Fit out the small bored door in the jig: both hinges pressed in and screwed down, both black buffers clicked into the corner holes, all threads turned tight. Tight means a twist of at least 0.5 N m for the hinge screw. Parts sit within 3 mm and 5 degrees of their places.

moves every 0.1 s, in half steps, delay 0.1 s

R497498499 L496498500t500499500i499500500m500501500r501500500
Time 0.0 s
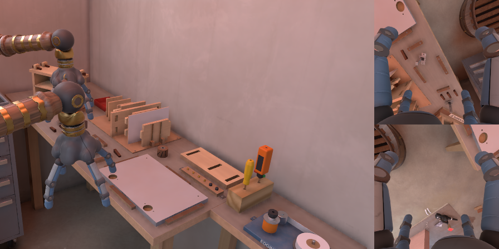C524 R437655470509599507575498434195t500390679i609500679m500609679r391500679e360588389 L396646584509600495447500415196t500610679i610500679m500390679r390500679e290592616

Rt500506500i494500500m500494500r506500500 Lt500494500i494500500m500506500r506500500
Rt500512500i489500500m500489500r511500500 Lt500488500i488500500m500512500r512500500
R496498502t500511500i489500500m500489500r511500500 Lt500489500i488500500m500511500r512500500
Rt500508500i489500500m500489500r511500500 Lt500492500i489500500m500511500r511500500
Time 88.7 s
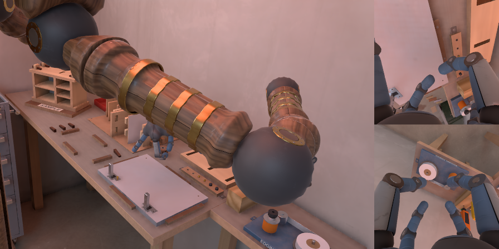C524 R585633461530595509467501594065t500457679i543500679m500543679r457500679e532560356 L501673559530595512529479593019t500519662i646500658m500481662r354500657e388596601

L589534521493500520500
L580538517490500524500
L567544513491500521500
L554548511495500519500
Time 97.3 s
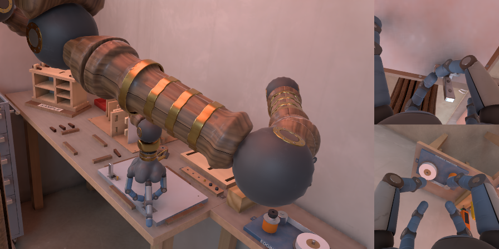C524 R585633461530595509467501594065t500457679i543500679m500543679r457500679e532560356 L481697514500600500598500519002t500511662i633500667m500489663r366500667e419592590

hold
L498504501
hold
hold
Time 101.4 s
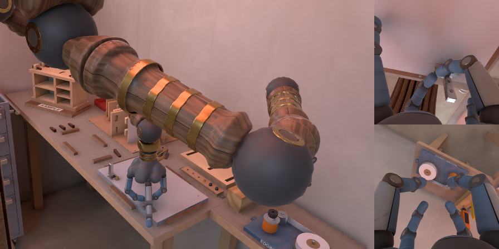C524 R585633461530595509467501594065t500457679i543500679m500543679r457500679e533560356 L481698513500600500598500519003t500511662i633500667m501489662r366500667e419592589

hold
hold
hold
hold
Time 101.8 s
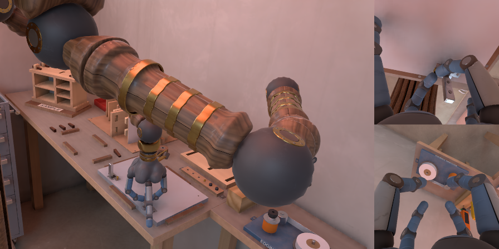C524 R585633461530595509467501594065t500457679i543500679m500543679r457500679e532560356 L481698513500600500598500519003t500511662i633500667m501489662r366500667e419592589

hold
L497500499
L496496500
L496492500
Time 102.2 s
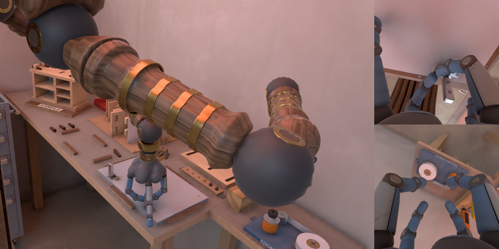C524 R585633461530595509467501594065t500457679i543500679m500543679r457500679e532560356 L481697513500600500598500519002t500511662i633500667m500489662r366500667e419592589

L498488501
L498488501
L498492501t500500501
L497494499
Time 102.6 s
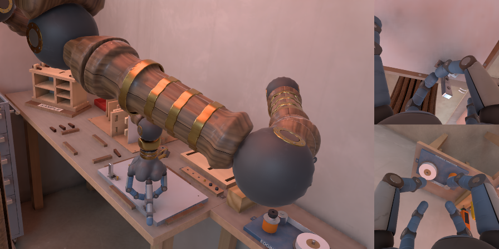C524 R585633461530595509467501594065t500457679i543500679m500543679r457500679e532560355 L481696513500600500598500519000t500509661i633500667m500491662r366500667e419591590

hold
Lm500502499
hold
hold
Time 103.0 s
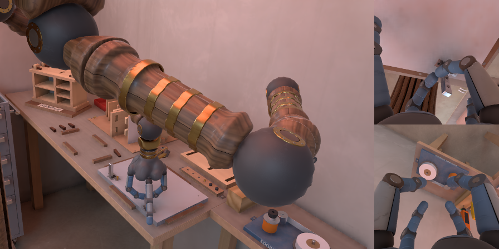C524 R585633461530595509467501594065t500457679i543500679m500543679r457500679e532560355 L481695513500600500598500519000t500509662i633500667m500491662r366500667e419591590

Lt500499500
hold
hold
hold
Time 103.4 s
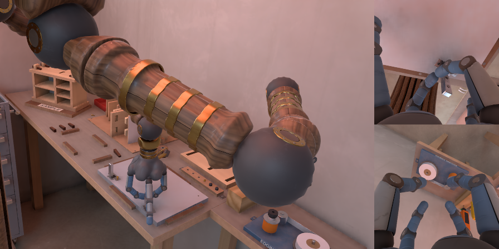C524 R585633461530595509467501594065t500457679i543500679m500543679r457500679e532560355 L481695513500600500598500519000t500509662i633500667m500491662r366500667e419591590

hold
hold
hold
hold
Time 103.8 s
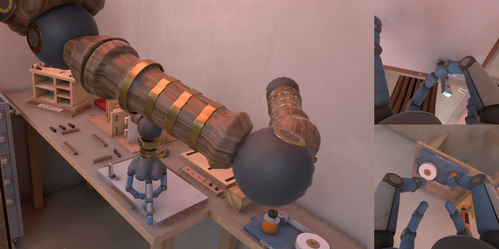C524 R585633461530595509467501594065t500457679i543500679m500543679r457500679e532560355 L481695513500600500598500519000t500509662i633500667m500491662r366500667e419591590

hold
hold
L497496499
L496486502
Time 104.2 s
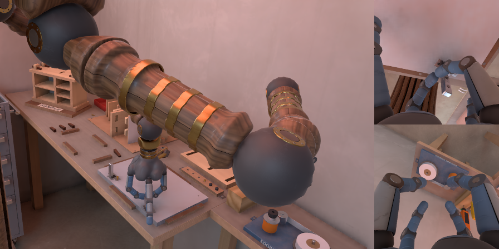C524 R585633461530595509467501594065t500457679i543500679m500543679r457500679e532560355 L481695513500600500598500519000t500509662i633500667m500491662r366500667e419591590

L496474502
L497456504
L496442505
L492436511
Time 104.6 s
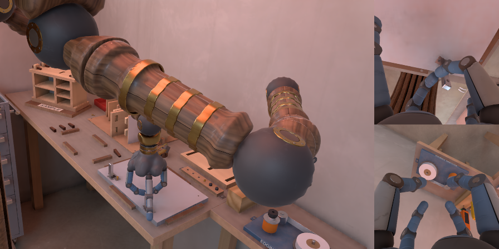C524 R585633461530595509467501594065t500457679i543500679m500543679r457500679e532560355 L481689514500600500598500519000t500509662i633500667m500491662r366500667e419588592

L488436516
L487444518
L486458517
L489470513
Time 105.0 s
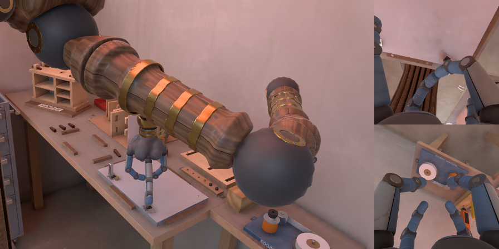C524 R585633461530595509467501594065t500457679i543500679m500543679r457500679e532560355 L480677516501600500598499519000t500509662i633500667m500491662r366500667e417582597

L490480508
L493490504
hold
hold
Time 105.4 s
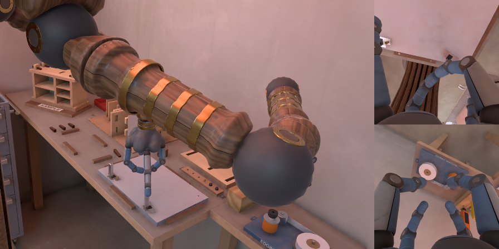C524 R585633461530595509467501594065t500457679i543500679m500543679r457500679e532560355 L478671519500600500598500519000t500509662i633500667m500491662r366500667e415579599

hold
hold
R481492506500496500500t500505500i495500500m500495500r505500500 L491486509502494499500
R465488515498490501500i490500500m500490500r510500500 L483472523504486498500
R443490525496484502500t500505500i495500500m500495500r505500500 L468462541504474495500
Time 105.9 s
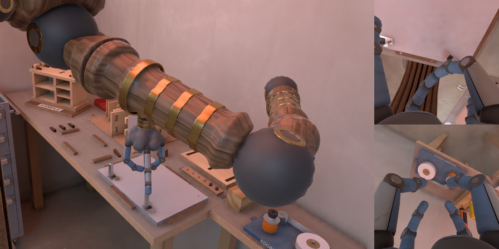C524 R583632462529595510465501594060t500460679i540500679m500540679r460500679e532560355 L477669520501600501597499523000t500509662i633500667m500491662r366500667e414578600

R423496534496478502500t500505500i495500500m500495500r505500500 L454458557508466493500
R406504541496470502500t500505498i494500498m500494498r506500498 L446458571510458490500
R398510543496462500500t500517493i475500489m500475489r525500489e514498522 L441462576511452487500
R396516544496458497500t500503499i495500498m500495498r505500498e516498525 L443468575510450485500
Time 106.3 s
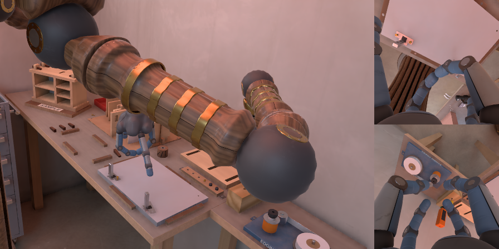C524 R565632470526596512447503585044t500467678i531500678m500531678r469500678e534560357 L468660534507599508587491549000t500509662i633500667m500491662r366500667e401575608

R398520543497456495500t500511496i485500493m500485493r515500493 L447472573508450486500
R398524543494454494500t500492504i512500506m500512506r488500506 L447476570506448485500
R398526543493452492500 L446480568505448484500
R398528543491452491500 L448482567502450483500
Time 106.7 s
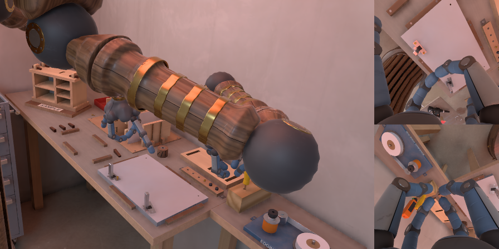C524 R543637480526595518422510561032t500472677i524500675m500524675r476500675e538560364 L456654550514598516559479578000t500509662i633500667m500491662r366500667e378575613

R398530543488452491500 L451482568500450484500
R399534544486452492500 L450484566498450485500
R401538543485452494500i501500500m500501500r499500500 L451486564496450484500
R404540541483454498500 L453486565494450485500
